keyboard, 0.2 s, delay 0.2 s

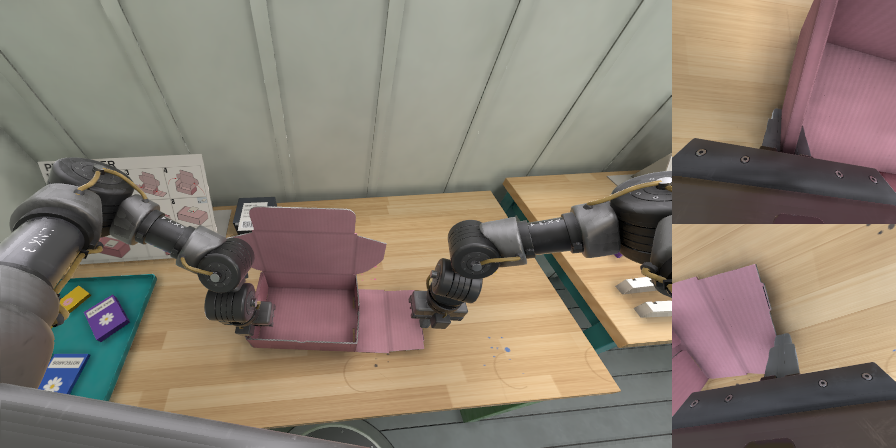R 219 681 264, -5 100 0, 100 5 -3, 0. L -196 697 274, 0 98 21, 100 1 -4, 9. Base. Head 8 49. Camera 714, 0 76 65, 100 0 0

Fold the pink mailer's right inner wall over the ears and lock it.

R> a10 r11 w1 j6 L> x9
